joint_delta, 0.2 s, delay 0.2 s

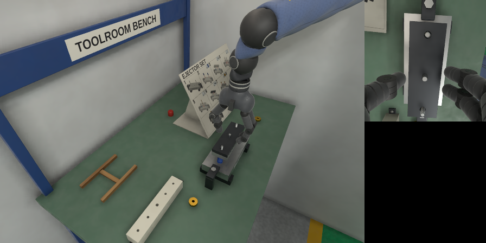R joints 130 44 -129 121 -68 19 -28, 659 -276 145, 0 1 -100, -99 -14 0, 57, tips 0 -41 177, 15 38 179, -15 38 178. Torso joints 633. Base. Camera 419 265 655, 50 -59 -63, -77 -64 -1

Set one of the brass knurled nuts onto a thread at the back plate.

R537463530563532438341506t500498500i500504500m500504500
